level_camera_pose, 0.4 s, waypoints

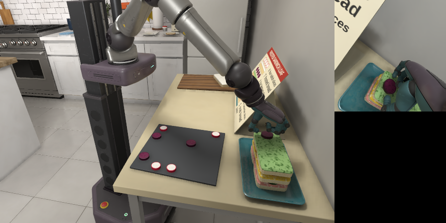R 314 430 615, 0 100 0, 98 0 -21, 30, tips 16 15 107, 16 78 108, 6 43 74, -9 40 66, -21 39 59. Base. Camera 522, -2 47 88, 100 4 0
R579608404500600500598500479030t500500500i500500500m500500500r500500500l500500500 B500500500

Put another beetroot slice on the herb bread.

R553602411500600500592500462031
